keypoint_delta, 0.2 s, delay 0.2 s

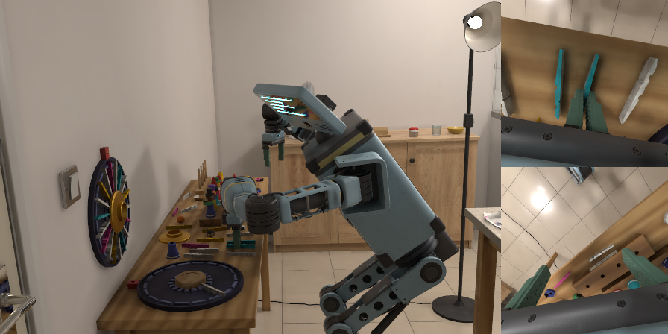R 79 464 2104, 1 100 0, -52 0 -85, 110. L -77 664 1683, 0 100 0, -13 0 -99, 6. Base. Camera 678, -1 23 97, 100 5 0

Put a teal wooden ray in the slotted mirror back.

L472455475499500506501500493 B500500500
